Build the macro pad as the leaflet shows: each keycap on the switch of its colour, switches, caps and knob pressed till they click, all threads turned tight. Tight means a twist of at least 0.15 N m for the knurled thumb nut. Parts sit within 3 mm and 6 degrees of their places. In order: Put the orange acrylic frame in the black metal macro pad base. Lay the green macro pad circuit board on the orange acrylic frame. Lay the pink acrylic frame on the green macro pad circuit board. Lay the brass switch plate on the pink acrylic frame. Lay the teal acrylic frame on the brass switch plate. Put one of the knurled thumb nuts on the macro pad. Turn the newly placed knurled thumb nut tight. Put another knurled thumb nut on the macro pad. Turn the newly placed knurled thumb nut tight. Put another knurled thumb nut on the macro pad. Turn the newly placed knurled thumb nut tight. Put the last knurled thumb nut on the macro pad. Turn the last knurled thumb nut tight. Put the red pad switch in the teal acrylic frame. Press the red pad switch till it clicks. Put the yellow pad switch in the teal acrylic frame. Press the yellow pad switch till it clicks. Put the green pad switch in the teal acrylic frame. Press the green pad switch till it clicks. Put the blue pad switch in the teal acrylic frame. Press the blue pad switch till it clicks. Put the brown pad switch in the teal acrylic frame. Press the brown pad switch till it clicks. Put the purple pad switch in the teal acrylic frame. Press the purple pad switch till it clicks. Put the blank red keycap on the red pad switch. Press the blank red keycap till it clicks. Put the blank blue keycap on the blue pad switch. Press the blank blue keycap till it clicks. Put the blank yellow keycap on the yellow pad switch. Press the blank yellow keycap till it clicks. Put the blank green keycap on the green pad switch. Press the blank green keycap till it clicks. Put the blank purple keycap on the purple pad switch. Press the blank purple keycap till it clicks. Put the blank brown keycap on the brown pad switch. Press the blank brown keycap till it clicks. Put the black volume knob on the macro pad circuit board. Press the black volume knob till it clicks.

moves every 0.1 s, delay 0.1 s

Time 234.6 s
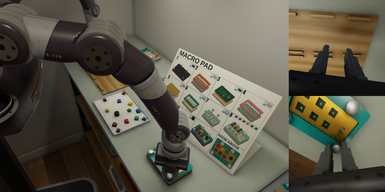C539 R522660347500600500590500457021e480546348 L438641521500600500459500591036e419522494

R500499500500557500500
R500500499500554500500
R499500499500534500500
R499499499499513499500
hold
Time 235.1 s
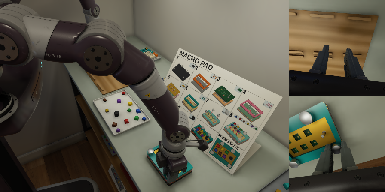C539 R522660347500600500529500404021e480546348 L438641522500600500459500591036e419522494

R499499499500500500500
hold
hold
R500499499500500500510
R500499499500500500507
R499500499
